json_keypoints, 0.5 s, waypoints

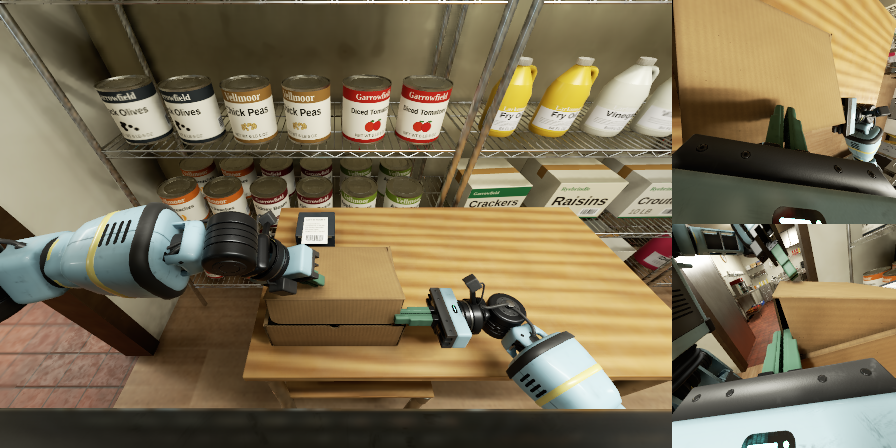R 355 -130 934, 0 100 0, 99 0 -12, 2. L 397 40 1000, 27 -50 -82, -16 -86 48, 4. Base. Head 0 44. Camera 104 0 1440, 72 0 -69, 0 -100 0
{"right": {"points": [355.4, -250.3, 933.8, 344.0, -130.3, 935.2, 366.0, -130.2, 932.5]}, "left": {"points": [365.0, 100.2, 1098.8, 395.2, 29.3, 1006.0, 399.1, 49.9, 994.6]}, "base": [0.0, 0.0, 0.000], "head": [0.001, 0.768]}

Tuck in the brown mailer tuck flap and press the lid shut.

{"right": {"points": [355.6, -250.3, 927.9, 345.3, -130.3, 928.9, 365.2, -130.2, 927.0]}, "left": {"points": [361.2, 100.1, 1089.7, 391.2, 28.0, 997.7, 395.5, 51.2, 984.8]}, "base": [-0.1, 0.1, 0.000], "head": [0.001, 0.767]}
